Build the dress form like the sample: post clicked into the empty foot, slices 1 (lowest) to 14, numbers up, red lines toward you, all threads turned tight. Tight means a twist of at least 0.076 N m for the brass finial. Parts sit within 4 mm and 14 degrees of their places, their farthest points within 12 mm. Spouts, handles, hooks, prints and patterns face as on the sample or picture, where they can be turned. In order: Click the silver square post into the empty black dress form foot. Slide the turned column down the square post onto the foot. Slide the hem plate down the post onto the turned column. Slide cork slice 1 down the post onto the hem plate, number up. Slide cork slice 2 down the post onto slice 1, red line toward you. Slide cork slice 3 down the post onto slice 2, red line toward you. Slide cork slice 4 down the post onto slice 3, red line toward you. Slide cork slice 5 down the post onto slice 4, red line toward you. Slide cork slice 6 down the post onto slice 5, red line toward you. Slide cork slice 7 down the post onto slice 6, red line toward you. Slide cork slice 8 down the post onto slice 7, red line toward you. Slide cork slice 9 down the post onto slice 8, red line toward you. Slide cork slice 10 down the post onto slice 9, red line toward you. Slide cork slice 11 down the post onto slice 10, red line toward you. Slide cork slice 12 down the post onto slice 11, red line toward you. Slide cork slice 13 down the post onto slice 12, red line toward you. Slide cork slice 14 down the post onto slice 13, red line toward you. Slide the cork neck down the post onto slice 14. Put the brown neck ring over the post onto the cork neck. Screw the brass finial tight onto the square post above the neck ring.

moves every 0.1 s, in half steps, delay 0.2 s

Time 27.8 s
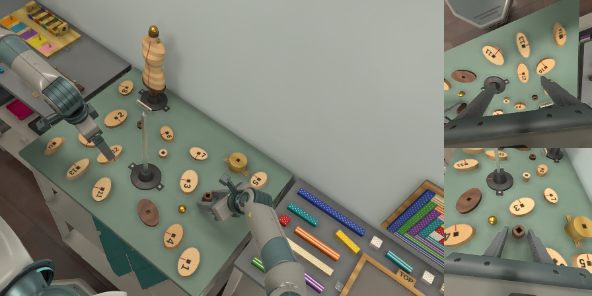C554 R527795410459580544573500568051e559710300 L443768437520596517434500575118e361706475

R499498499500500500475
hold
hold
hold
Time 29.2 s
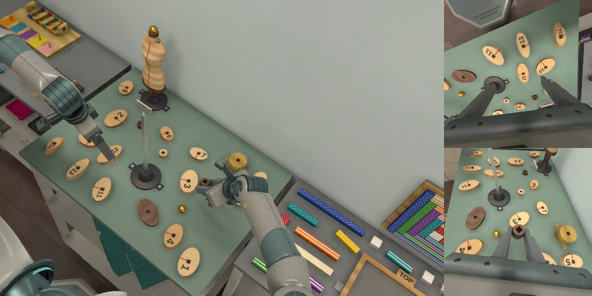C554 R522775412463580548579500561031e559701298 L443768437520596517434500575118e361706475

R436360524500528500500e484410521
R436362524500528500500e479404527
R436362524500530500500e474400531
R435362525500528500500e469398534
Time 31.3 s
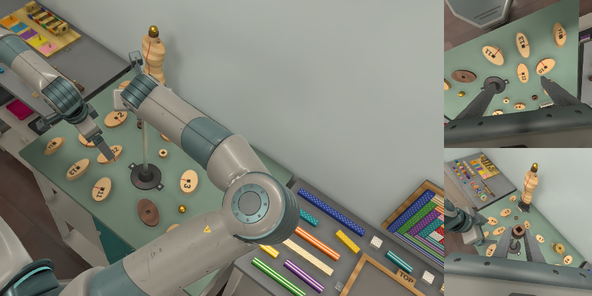C554 R478711431492580559599500514031e535643324 L443768437520596517434500575118e361706475

R499534496
R500546497
R500560497e508524520
R500586497e513536530
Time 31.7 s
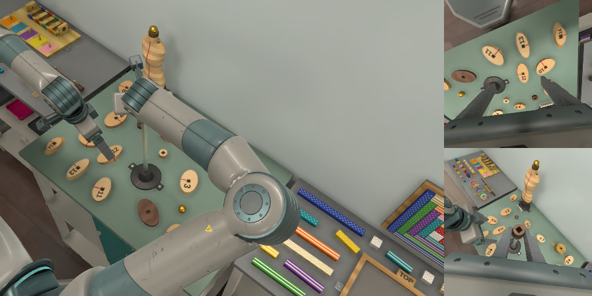C554 R477715431491580559599500515031e536645325 L443768437520596517434500575118e361706475

R499610499e517550540
R499630499e521568550
R499642499e525584554
R499648499e528598557
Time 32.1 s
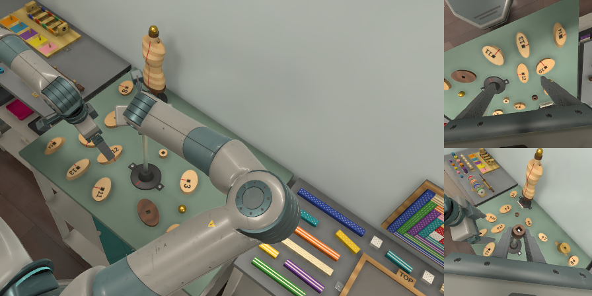C554 R478727431491580559599500515031e537649329 L443768437520596517434500575118e361706475

R499648499e525608557
R499648499e527618552
R499648499e523624548
R499642499e518624541
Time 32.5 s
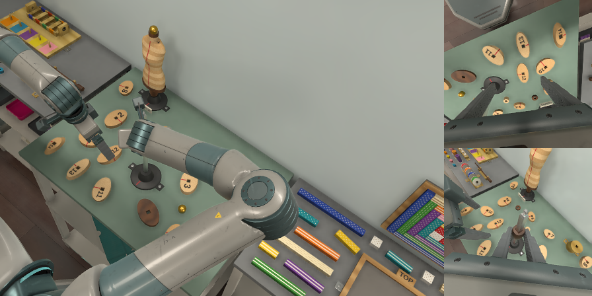C554 R478749431491580559599500515031e541663337 L443768437520596517434500575118e361706475

R499632499e514620534
R499614499e513606524
R497592497e507588518
R500566497e503564511
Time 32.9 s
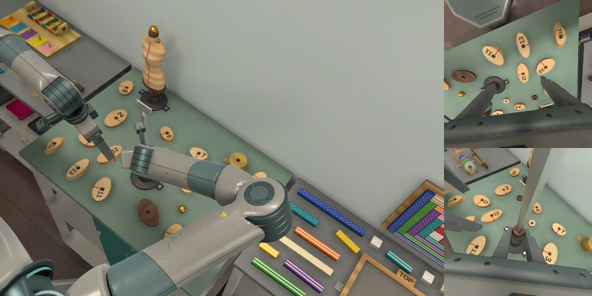C554 R478772431491580559599500515031e545682344 L443768437520596517434500575118e361706475

R500546497500500500516e500542508
hold
hold
hold
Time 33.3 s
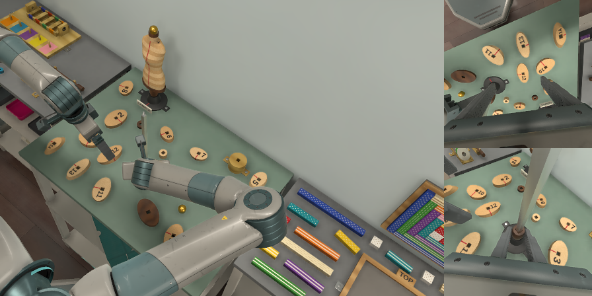C554 R478785431491580559599500515047e546694346 L443768437520596517434500575118e361706475

R497500497
hold
hold
hold
R501490487
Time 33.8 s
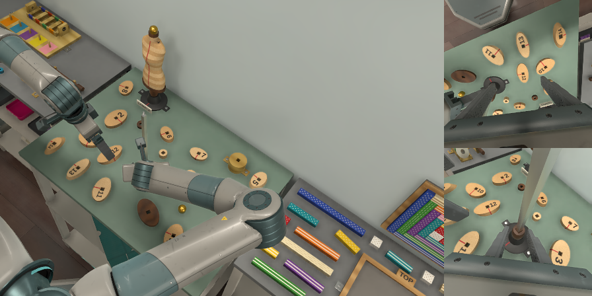C554 R477786431491580559599500515047e546695347 L443768437520596517434500575118e361706475

R506482475
R516468451499504499500
R528460432496508499500e523462446
R534464427490520499500e514456458
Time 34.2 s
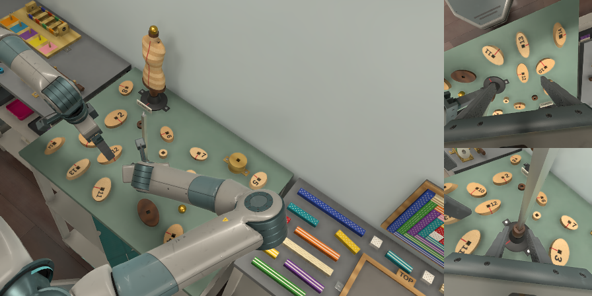C554 R478785429491580559599500515047e546695345 L443768437520596517434500575118e361706475

R540472432482532499500
R540482444477540500500
R541486453475544500540
R541490456473544501540e487458507
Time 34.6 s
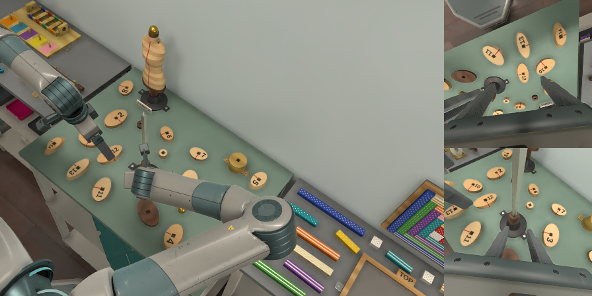C554 R484780417499584554600500501047e549687338 L443768437520596517434500575118e361706475

R543492458475544503540e489464506
R543494461475544506523e489466503
R541496462475546506500
R540498463475546508500
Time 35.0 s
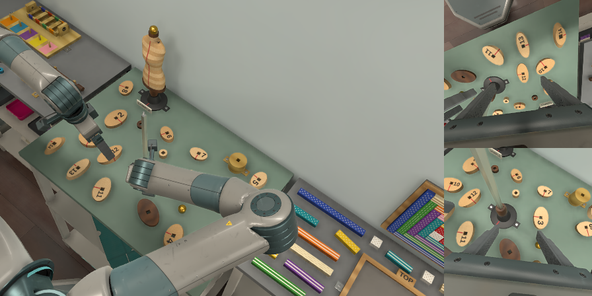C554 R490778412508590543598500480110e548683339 L443768437520596517434500575118e361706475

R537500463475546508500
R535502462476544510500
R534502460477544511500 L501498496
R531502458479544513500e509496480 L509502489501502499500
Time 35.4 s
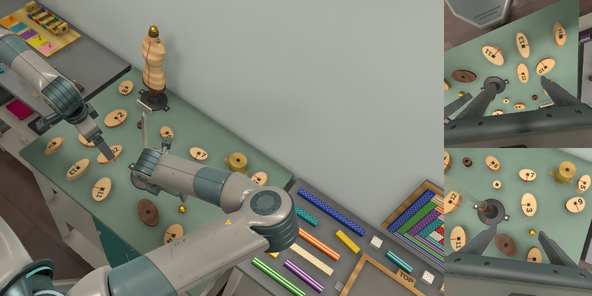C554 R496778406513595527590500456110e547679338 L443768437520596517434500575118e361706475

R528502458480546514500 L523508477503504497500
R527504456480546517500 L544520456506506494500
R524504456482546518500 L565532435507508490500
R524506456482544518500 L586542417510512487500
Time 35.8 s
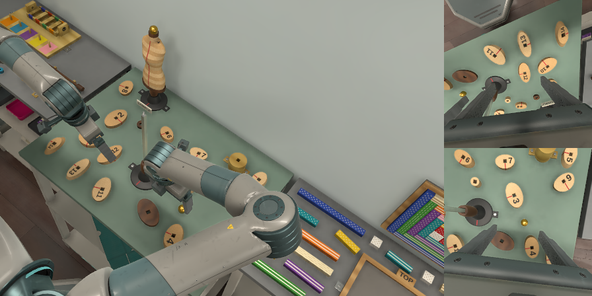C554 R502779399510599512574500433110e548679334 L446769435521596518435500576118e366707475

R521506456483544520500 L598546405513514484500
R520506455484544521500 L602548398513516482500
R518506453487546521500 L603548397513516482500
R516508453487546521500e523520443 L603548397511516480500
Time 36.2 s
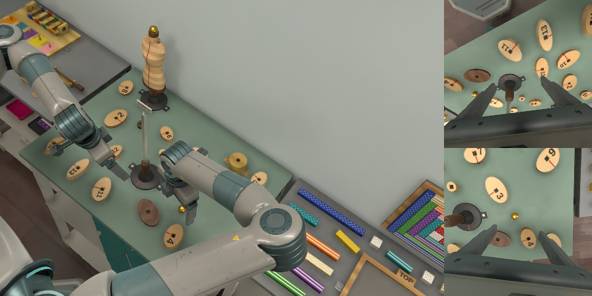C554 R506780392500600501556500417110e552681328 L460776422529593522441499581118e386714471

R516508453489544523500e520522443 L602546401510516482500
R513508453490544524500 L589544411509514483500
R513508453491544523500 L577536424507512487500
R511508452493544524500 L555526442506508489500
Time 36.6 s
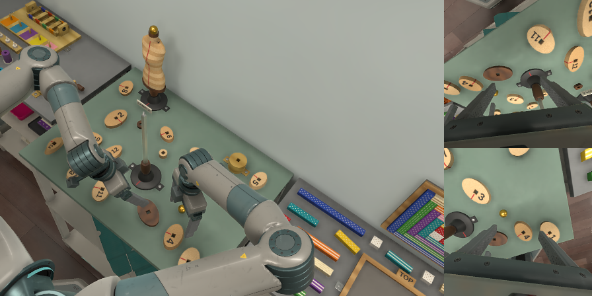C554 R508782386489599496537500407110e554684321 L474783408539589525447500585118e402721464

R511510452494546525500 L538518459
R510510451497546525500 L520510477501504496500
R509510449497546525500 L509504489
R509510446499544524500
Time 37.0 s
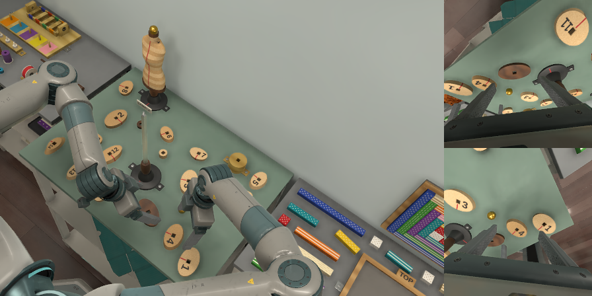C554 R511784377473596498510501400110e558690305 L484788398544586526450500587118e415727456

R509510446500544525500
R507512445503544525500
R509512446504542524500
R507512448504538521500
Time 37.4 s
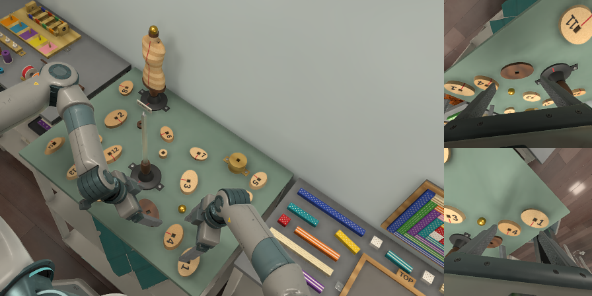C554 R512785370462592504489500401110e559694292 L484788398545586525451500587118e415727456

R506510455504534518500
R503506466504526513500
R501504476503518508500
hold
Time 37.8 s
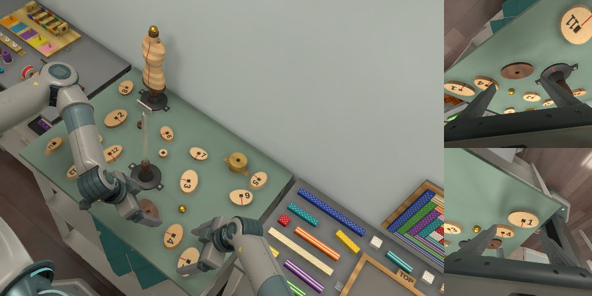C554 R514788362453587517467500406110e557701271 L484788398545586525451500587118e415727456

R499500493
hold
hold
hold
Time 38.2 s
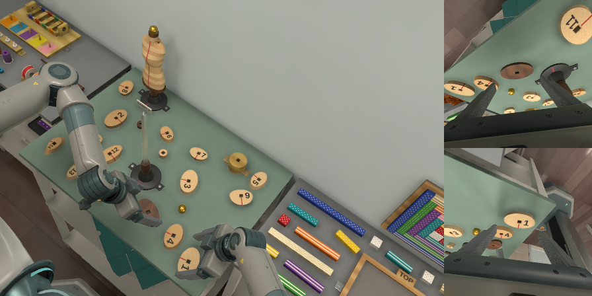C554 R514788360452586519463500407110e556702268 L484788398545586525451500587118e415727456

hold
L496498501
hold
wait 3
L497506500
